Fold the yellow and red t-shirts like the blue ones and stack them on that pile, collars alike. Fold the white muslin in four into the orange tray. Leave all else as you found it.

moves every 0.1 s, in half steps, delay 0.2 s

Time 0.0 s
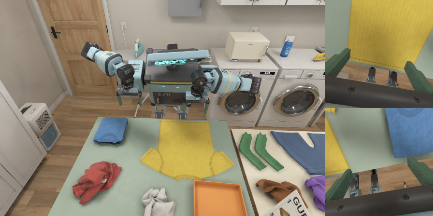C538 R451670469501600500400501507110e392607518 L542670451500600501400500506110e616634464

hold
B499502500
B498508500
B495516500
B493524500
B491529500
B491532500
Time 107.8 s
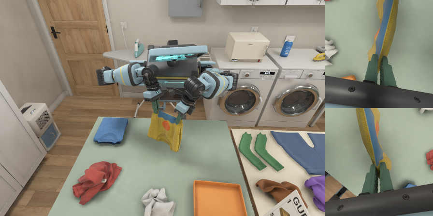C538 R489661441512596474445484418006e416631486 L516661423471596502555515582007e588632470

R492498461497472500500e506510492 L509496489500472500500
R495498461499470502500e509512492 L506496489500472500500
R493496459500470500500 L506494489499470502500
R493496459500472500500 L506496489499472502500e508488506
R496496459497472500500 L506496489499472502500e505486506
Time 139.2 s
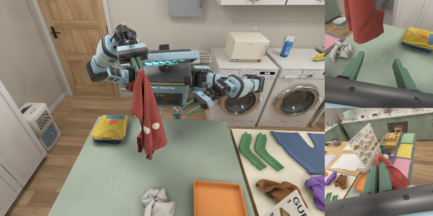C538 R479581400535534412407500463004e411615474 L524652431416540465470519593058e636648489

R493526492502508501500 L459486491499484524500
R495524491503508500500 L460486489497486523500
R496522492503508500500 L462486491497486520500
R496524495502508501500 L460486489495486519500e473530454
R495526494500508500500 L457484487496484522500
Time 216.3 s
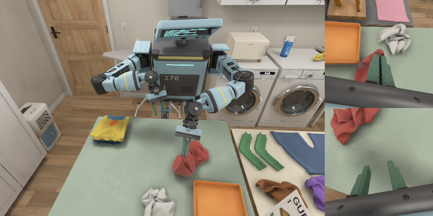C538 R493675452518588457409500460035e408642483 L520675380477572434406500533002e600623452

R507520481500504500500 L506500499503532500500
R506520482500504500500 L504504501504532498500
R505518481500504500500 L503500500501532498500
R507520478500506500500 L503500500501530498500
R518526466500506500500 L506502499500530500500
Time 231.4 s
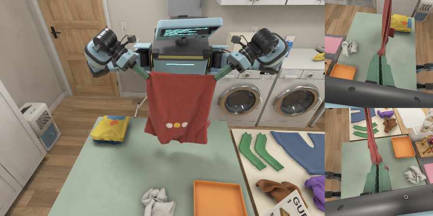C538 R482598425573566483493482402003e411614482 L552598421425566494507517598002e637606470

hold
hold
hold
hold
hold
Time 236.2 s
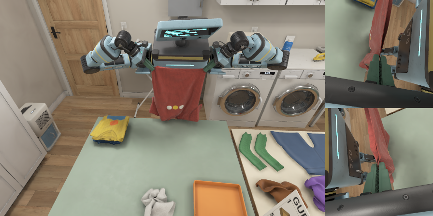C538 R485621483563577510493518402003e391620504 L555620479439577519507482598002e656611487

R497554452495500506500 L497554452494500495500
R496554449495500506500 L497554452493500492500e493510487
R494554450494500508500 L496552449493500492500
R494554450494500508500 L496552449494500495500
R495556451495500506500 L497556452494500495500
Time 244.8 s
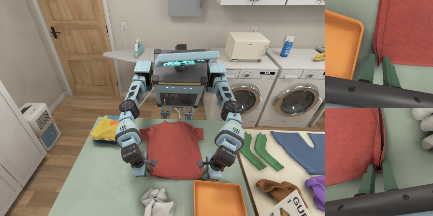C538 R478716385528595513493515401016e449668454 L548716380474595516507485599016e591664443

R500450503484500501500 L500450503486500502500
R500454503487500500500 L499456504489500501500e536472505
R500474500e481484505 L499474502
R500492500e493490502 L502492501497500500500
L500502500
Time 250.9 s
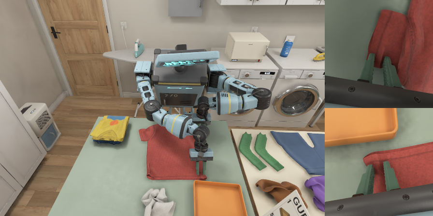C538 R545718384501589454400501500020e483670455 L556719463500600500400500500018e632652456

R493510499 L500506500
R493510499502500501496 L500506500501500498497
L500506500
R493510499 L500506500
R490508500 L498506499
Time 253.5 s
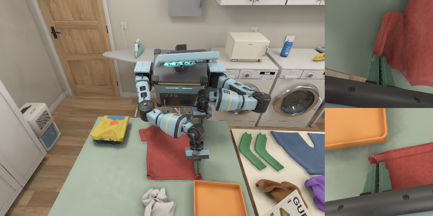C538 R541714384507589454400507500004e474669454 L557706464506600500400506500003e630656455

R484490498501500483500 L446466501500500487500
R484490501501500483500 L443474502500500487500
R484494501499500482500 L439486501500500487500
R483498499499500482500 L436494501499500484500
R480498500499500482500 L436496501499500484500
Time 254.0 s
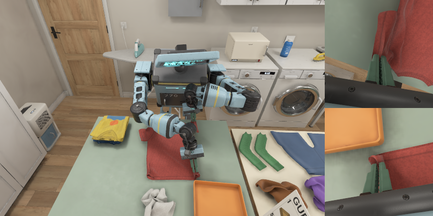C538 R537711384520587455402522500004e464671453 L544697464517599500401517500003e610648447

R483498499499500482500 L438504502498500483500
R484504501500500480500 L438518502499500482500
R486504499500500480500 L437528499499500482500
R484506501499500482500 L436532498501500483500
R487504500499500482500 L443532499499500484500
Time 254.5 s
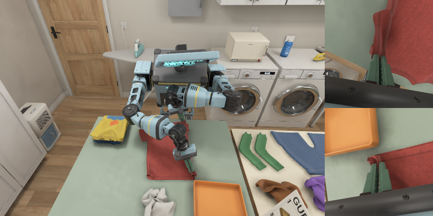C538 R533711384535582455408539500004e453677455 L527698464533595500405533500003e584646445

R487508500501500483500e473518509 L453532502498500486500
R488508499499500484500e471514511 L460534502498500486500
R490508500499500484500 L462536501500500487500e438534518
R493504499500500490500 L472524501500500490500e463532512
R497502500501500496500 L489510501
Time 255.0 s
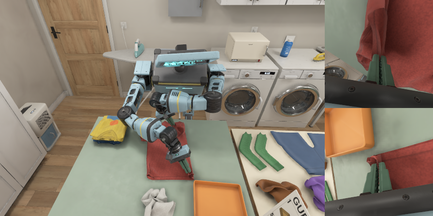C538 R529713384548575455415553500004e444682457 L512706464547588500412547500003e562651449

hold
R501500498
hold
L498500499
R500500500
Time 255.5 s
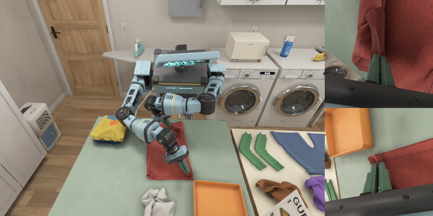C538 R529713384551573455418558500004e442684458 L509709464551586500414551500003e557655450

R500502500 L500504500
R497506500499500502500 L500514500
R494510501499500504500 L500522500
R494512501501500506500 L499524502
R497508500 L499518502
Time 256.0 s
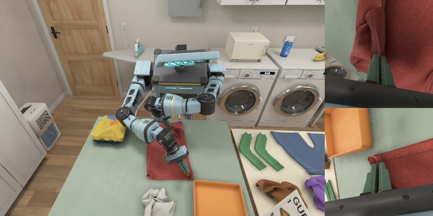C538 R528714384551573455418557500004e442684458 L508711464550586500414550500003e557656450

R500504500499500502500
L498502499
hold
hold
R498500499500500500505 L500500500500500500506
R497500500500500500511 L499500502500500500512
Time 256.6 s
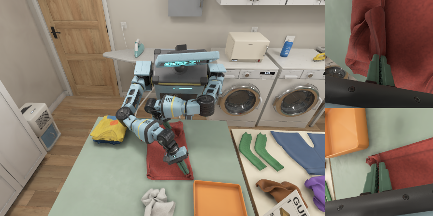C538 R528716384549574455416555500004e442684458 L508714464551586500414551500003e556658450

R497498500 L497500500
R497498500500500500507 L497500500500500500507e500512500
hold
R497500500502500501500 L497498500
R490496500501500508500 L490494500501500506500
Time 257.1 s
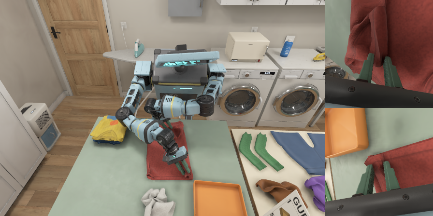C538 R527715384549574455416555500022e442684459 L508714464550586500414550500022e556659450

R482492501499500517500 L482492501500500513500
R479492501500500520500 L479492501499500514500
R482490501501500521500 L477490500499500514500e503482500
R489486501502500524500 L486484499499500517500e512462497
R496480502500500526497 L496478499501500521500e529452492
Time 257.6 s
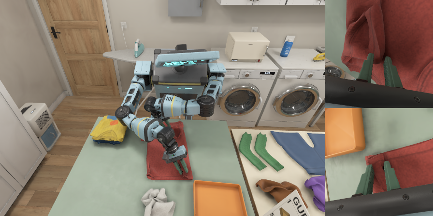C538 R524714384541579455411546500022e442681458 L504713464544590500410544500022e556659450

R500476500500500526500 L500476500501500521500e536452490
R500478503502500524500 L500476500501500521500e535460494
R500474503502500524500 L497476500500500523500e539470492
R500478503500500523500 L497478500501500521500
R502486501499500514500 L500486500500500513500
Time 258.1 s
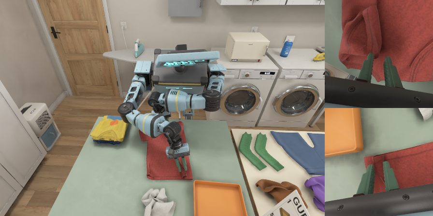C538 R522709385523586455403525500019e448672455 L503708464528596500404528499022e563648449

R500498500
hold
R500500500500500500500
R503500500499500502497 L504500501500500500495
R516502499501500506500 L522504497501500506500
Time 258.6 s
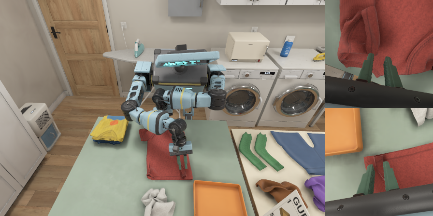C538 R522706385513588455401514500019e452668453 L502705464518598500402518499022e568645448

R527502498501500508495 L541510493501500511496
R535504497500500510500 L552512492502500514500
R535506497500500513500 L555514494501500516500
R537518498500500513500 L558524494501500516500
R536530495500500513500 L555532494501500516500
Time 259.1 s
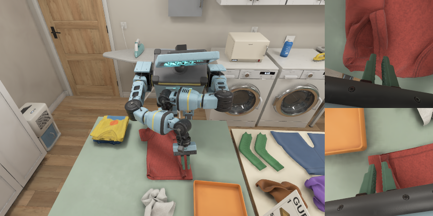C538 R527706385508589455400509500013e459666453 L509706463511599501401511499013e579647445

R521532496 L534532496500500510500
R504526498 L507526498e513506500
R493524499500500500500 L492522501e493502499
R491520498 L489520501e486510499
R486516499 L482514501e478510498
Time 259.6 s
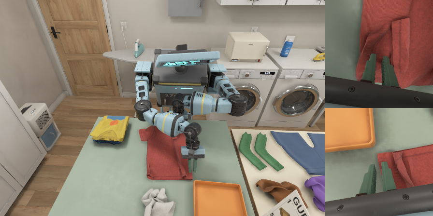C538 R534713384500589455400500500013e471668453 L520713462500600500400500499013e595652444

R476504499 L471504498
R470500500 L463502499
R470502500 L462502501
R472500501 L464502500
R470500500 L466502499
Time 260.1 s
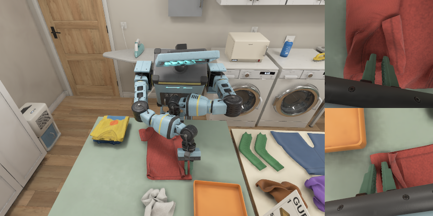C538 R529716384500589455400500500013e466669453 L514716462501600500400501499013e589654444

R467500500e467496500 L463502499
R466502502e464494500 L460500499
R464500500 L460500499
R464500500 L460500499e462498506
R466500502 L459502501e464496507
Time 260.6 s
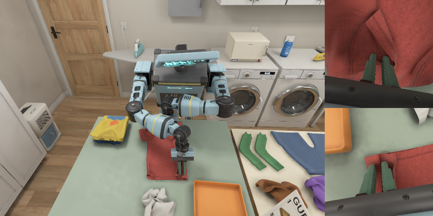C538 R520716384500589455400500500013e457669453 L504717462501600501400501499013e579655444

R468498503 L462498501
R472484504 L471484498
R479470504 L485470496
R484460505 L491460495
R485462506 L492462497
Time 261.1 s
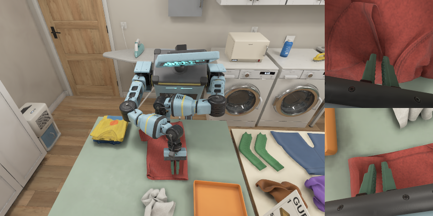C538 R511715384501589455400501500013e449669454 L494716462501600501400501499013e569655446

R490478503 L494476498
R497492500 L498492499
R500500500
L500500500
R503504500 L503498502
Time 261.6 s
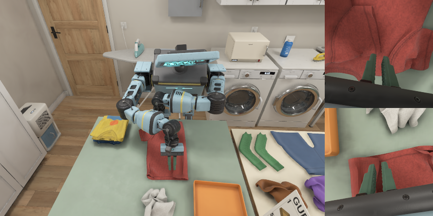C538 R508708385501589455400501500013e446666455 L492708461500600501400500499013e568651447

R515518497 L524486508
R529534495 L546474513
R526536495 L553474513
R514528498 L547484511e545484494
R504520498 L541488509
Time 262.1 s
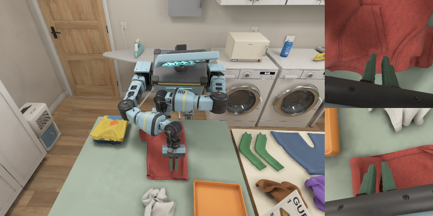C538 R511711384501589455400501500013e449668454 L497705463500600500400500499013e573650446

R506520499 L542490507
R516512499 L558490504497500500500
R526504500 L574492502493500499500
R531500499 L581494500491500498500
R530500500e529492495 L581496500491500498510
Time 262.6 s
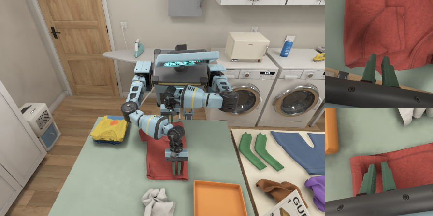C538 R514717384500589455400501500013e452671454 L510702465500600499400500499013e585647445

R528500499 L581494497492500501500
R527500501 L580494494492500501511
R529502502 L580494494491500498500e582488518
R527500501 L575494495491500498500
R517498501 L545496497
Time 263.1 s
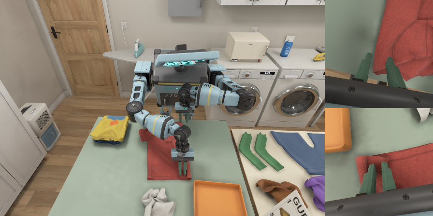C538 R522717384500589455400500500013e459670453 L532700465500600491400500499032e606645447

R506500499 L516500499
hold
hold
hold
hold
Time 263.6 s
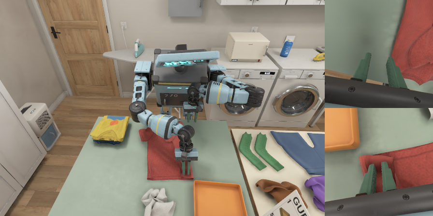C538 R526717384500589455400500500013e463670453 L542700464500599487400500499032e617644450

R496482505 L505498494
R492462507 L509498489497500500500
R491452508502500501500 L510498487
R487456513504500501504 L511498486497500500500
R469464524506500499500 L508496476496500499500
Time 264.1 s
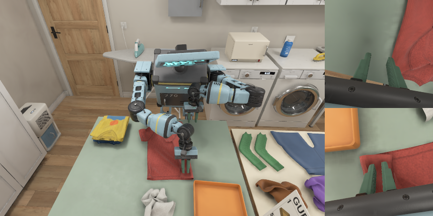C538 R525713385500589455400501500013e462668453 L543699463500599486400500499032e618644451

R445472536507500501504e434486507 L504496465496500499500
R434476540507500501500e427484509 L501494460494500501500
R434476543508500499504 L502494458493500499500
R436478544510500500500 L505494458493500499500
R434476543510500500504 L503496457493500499500
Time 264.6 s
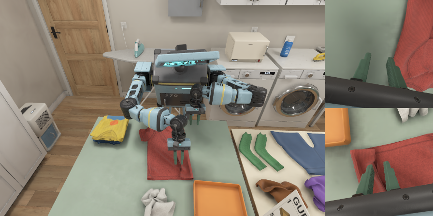C538 R515704392500591459400500500021e449663454 L545698456500598482400500499032e621645452

R434478543510500500500 L502496458494500501500
R437478545508500499500 L499496459494500501500
R445486558510500500500e441492528 L489498446493500499500e493496499
R453496570513502500500e442494529 L477500434490500500500
R456500577514502501500 L472500428490500500500
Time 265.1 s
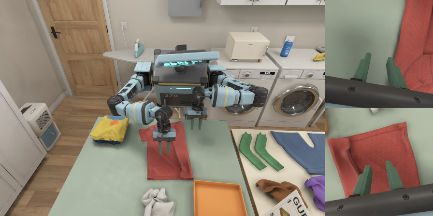C538 R497698404501594467400501500029e431662459 L546697444500597477400500499032e623645452

R457502578514500501500 L471500427490500500500
R459502579516500499500 L471500427490500500500
R458500581514500498500 L471500427490500500500
R458500581513500500500 L471500427490500500500
R461502576514500501500e456496537 L469500428490500500500e463500492
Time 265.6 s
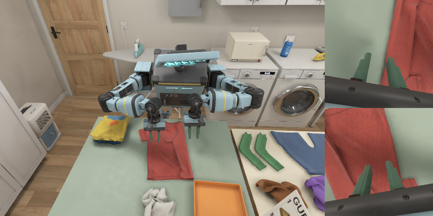C538 R485697424500598478400500500029e417662467 L539697425500595469400500499032e616646449

R477508563513500500500 L456504436490500500500e449500488
R495512549510500500500 L440510446e437506487
R503516542510500500500 L431514452494502501500e429508488
R504514541508500499500 L431512452494502501500
R505514542508500499500 L433514453494500501500
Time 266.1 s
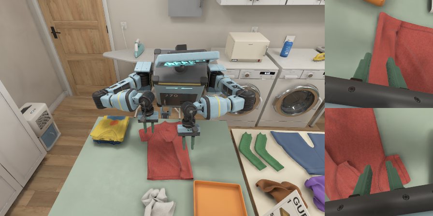C538 R477698442500599488400500500029e407663475 L528698408501593462400501499032e603647446

R505512542507500501500 L431514455494500501500
R504514541507500501500 L431514452494500501500
R504514541508500499500 L431512452493500499500
R504514541508500499500 L430514453493500499500
R505512539508500499500 L435512457494500501500
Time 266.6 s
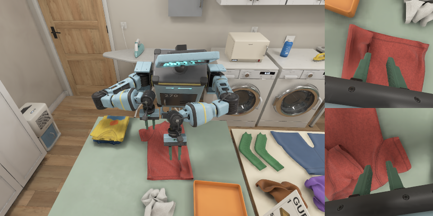C538 R478702453500600495400500500029e406665476 L510702394501591458400500499032e582651444

R503508525 L461508472
L486502489
hold
hold
hold
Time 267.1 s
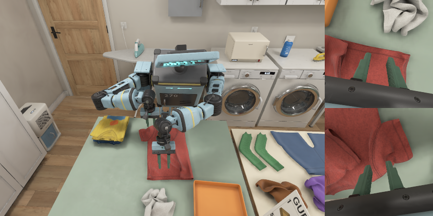C538 R478705461500600500400500500029e405666477 L497705385501589455400501499032e565655447

B500495500
B500487500
B500478500
B500473500
B500472500
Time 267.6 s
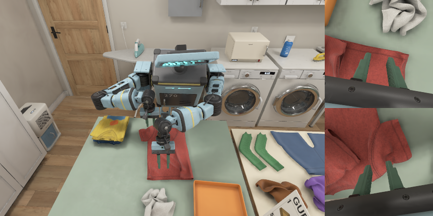C538 R477704461500600500400500500029e403666477 L496705386500589455400500499032e563655447

B500475500
B500481500
B500489500
hold
hold
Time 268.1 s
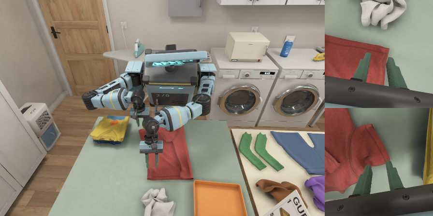C538 R463705462501600500400501500029e389666478 L481705387501589455400500499032e550655448

hold
hold
hold
hold
R500500500
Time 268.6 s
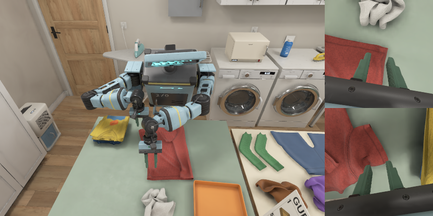C538 R462705462500600500400500500029e389666478 L481705387501589455400500499032e549655448

hold
hold
R502518501 L498518496500500500497
R504538505 L498534493500500500495
R504546505 L497544490500502500500
R502544504 L497540490
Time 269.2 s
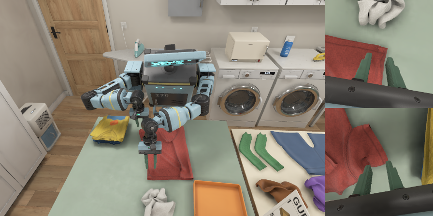C538 R462707462500600500400500500029e388667478 L481707386500589455400500499027e549655448

R502536504 L499534494
R500530503 L498526499
R500526500499500502500 L500524500
R500524500 L500524500
R501514498 L501514498
